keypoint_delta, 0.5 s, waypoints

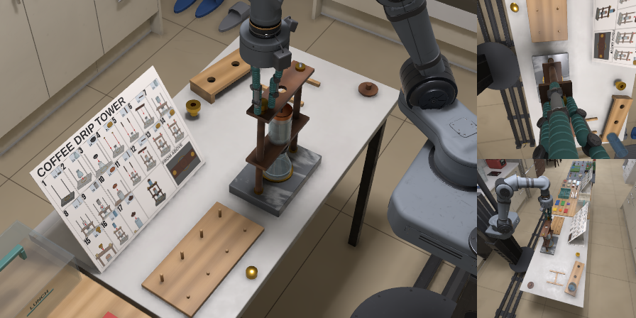R 52 1033 1090, 0 100 0, -100 0 -7, 27. Base. Camera 1369, 0 74 67, 100 0 0

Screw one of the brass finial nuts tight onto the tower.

R500499501476500460525500536 B500500500
